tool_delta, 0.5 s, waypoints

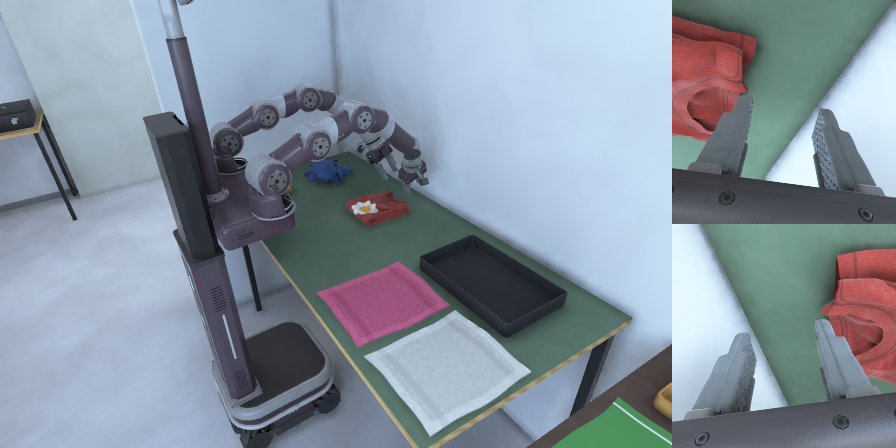R 245 745 1475, 13 88 46, -83 35 -43, 50. L 167 741 1601, 42 90 -11, 73 -27 62, 50. Base. Camera 1629, -4 52 85, 100 7 0

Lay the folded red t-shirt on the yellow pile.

L510460484508515436500 B500500500
